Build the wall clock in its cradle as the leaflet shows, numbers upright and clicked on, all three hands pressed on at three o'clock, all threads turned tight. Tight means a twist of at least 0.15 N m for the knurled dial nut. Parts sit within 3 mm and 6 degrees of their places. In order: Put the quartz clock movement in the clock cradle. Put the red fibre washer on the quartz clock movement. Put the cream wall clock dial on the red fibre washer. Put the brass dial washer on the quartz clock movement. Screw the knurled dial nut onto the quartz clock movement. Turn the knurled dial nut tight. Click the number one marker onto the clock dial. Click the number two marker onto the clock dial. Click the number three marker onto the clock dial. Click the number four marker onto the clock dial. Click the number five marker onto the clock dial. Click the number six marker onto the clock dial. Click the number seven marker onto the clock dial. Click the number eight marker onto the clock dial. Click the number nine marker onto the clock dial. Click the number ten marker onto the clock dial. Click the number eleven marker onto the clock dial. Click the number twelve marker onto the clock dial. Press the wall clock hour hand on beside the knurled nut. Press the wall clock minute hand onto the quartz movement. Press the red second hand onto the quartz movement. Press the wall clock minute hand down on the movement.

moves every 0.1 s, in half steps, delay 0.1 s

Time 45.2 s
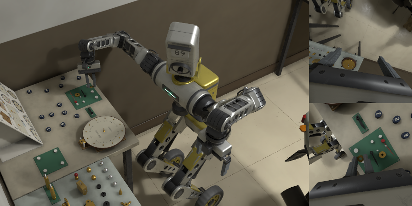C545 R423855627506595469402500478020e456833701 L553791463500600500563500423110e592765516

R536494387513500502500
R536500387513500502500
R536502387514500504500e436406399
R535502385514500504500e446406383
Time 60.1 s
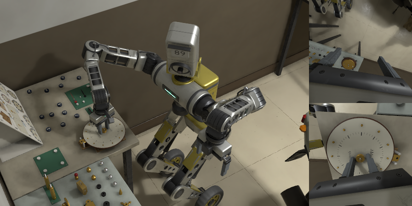C545 R444862561500600500442500418034e427800631 L553791463500600500563500423110e593765516

R500500500500384500500
R500500500500384500500
R500500500500384500500e497512499
R500500500500386500500
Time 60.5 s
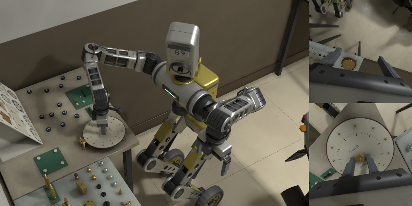C545 R444862561500600500533500406034e426804631 L553791463500600500563500423110e592765516

R500500500500422500500
R500500500500466500500
hold
hold
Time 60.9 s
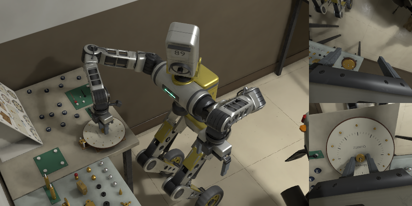C545 R444862561500600499564499424034e426805631 L553791463500600500563500423110e592765516

R500500500500502500485
hold
hold
hold
R500500500500502500494
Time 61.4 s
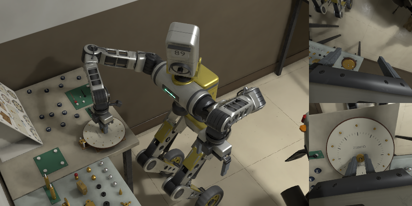C545 R444862561500600500564500423023e426805631 L553791463500600500563500423110e592765516

R500500500500538500500
R500500500500584500500e504486499
R500500500500610500500
R500500500500616500500
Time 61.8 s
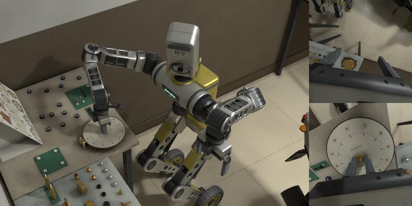C545 R444862561500600500529500404023e426804631 L553790463500600500563500423110e592765516

R500500500500616500500e506482498
R500500500500616500500
R500500500500616500500
R499500498500616500500e506482500
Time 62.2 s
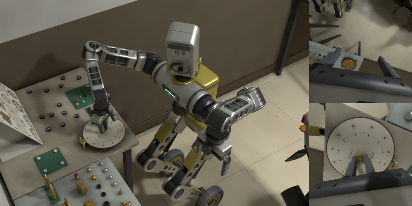C545 R444862561500600500447500415023e427801631 L553791463500600500563500423110e593765516

R499500498500616500500
R499500498500616500500
R499500498500616500500
R499502498500616500500e509478497
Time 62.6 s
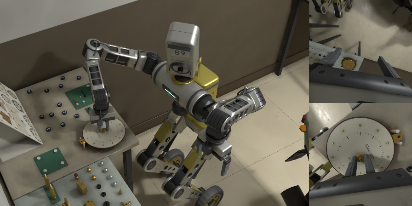C545 R444862561500600500401500483023e428797631 L553791463500600500563500423110e593765516

R499502498498618501500
R499502498498618501500
R499500498500616500500
R499500498500616500500e513476496
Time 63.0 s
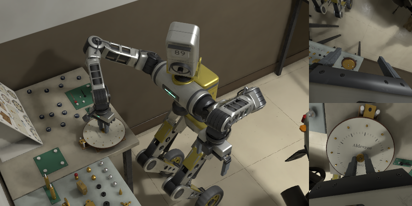C545 R444862561500600500423500564023e430793631 L553791463500600500563500423110e593765516

R497500499500616500500
R497500499500616500500
R497500499500616500500
R497502499501616502500e517470494
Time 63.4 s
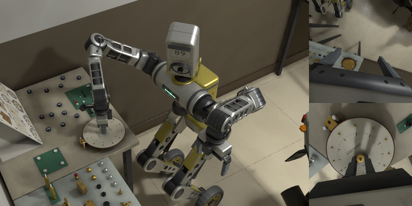C545 R444862561501600500497500600023e433789630 L553791463500600500563500423110e592765516

R497502499501616502500
R498500501501614502500
R498500501500578500500
R498500501500534500500
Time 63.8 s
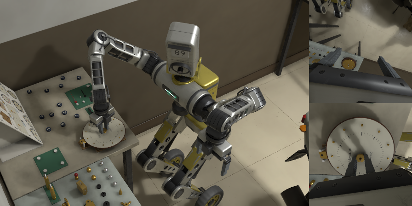C545 R444862561500600500571500570023e436783628 L553791463500600500563500423110e593765516

hold
hold
R500500500501498502511
hold
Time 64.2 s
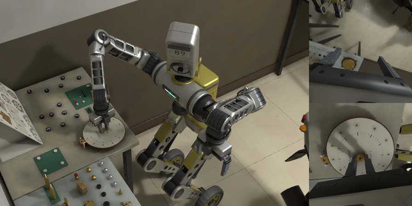C545 R444862561501600500576499565023e437782628 L553791463500600500563500423110e593765516

R500500500500500500500
hold
R500500500500498500500
R500500500500462500500
R500502500500416500500
R500502500500390500500e485524505
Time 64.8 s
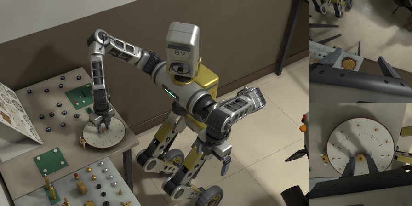C545 R444862561500600500562500579034e435784629 L553791463500600500563500423110e593765516

R500500500500384500500
R500500500500382500500
R500500500500382500500
R500500500500384500500e489520504
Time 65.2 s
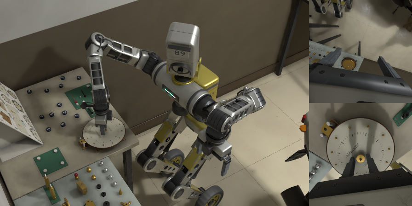C545 R444862561500600500492500600034e433788630 L553791463500600500563500423110e592765516

R500500500500384500500
R500500500500384500500
R500500500500384500500
R500500500500384500500e491518503
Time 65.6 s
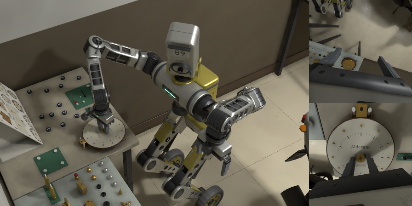C545 R444862561500600500420500560034e430793630 L553791463500600500563500423110e592765516

R500500500500382500500
R500500500500382500500
R500502500500384500500e494516500
R500500500500384500500
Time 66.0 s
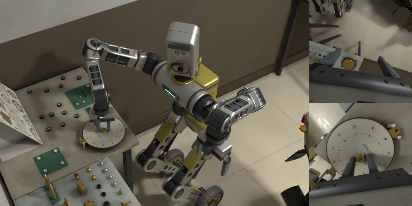C545 R444862561500600500402500478034e428798631 L553791463500600500563500423110e593765516

R500500500500384500500
R500500500500384500500
R500500500500384500500e496516499
R500500500500384500500
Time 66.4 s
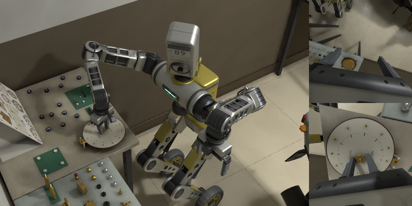C545 R444862561500600500452499412034e427801631 L553791463500600500563500423110e593765516

R500500500502382499500e497510499
R500500500500382500500
R500500500500386500500
R500500500500422500500
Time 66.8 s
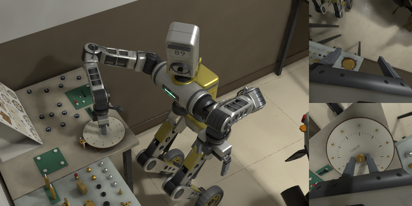C545 R444862561500600500536500407034e426804631 L553791463500600500563500423110e592765516

R500500500500468500500
hold
hold
R500500500500500500485
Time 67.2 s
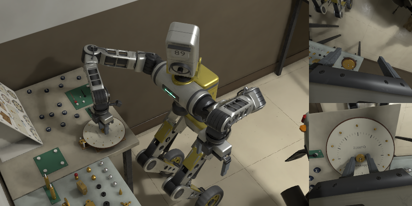C545 R444862561500600500566500425034e426806631 L553791463500600500563500423110e592765516

hold
R500500500500504500500
R500500500500540500500
R500500500500584500494e504486499
